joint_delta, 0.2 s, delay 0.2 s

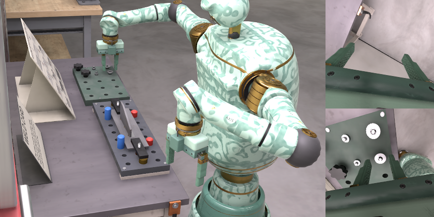R joints 80 96 -79 94 -118 97 59, 363 -593 58, 0 0 -100, -100 1 0, 41. L joints 113 81 -84 118 150 -134 108, 390 399 196, -1 0 -100, -34 94 0, 110. Torso joints 275. Base. Camera 837 1432 965, -30 -83 -47, -95 31 6

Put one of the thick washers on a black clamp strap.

R491499487497510472505500
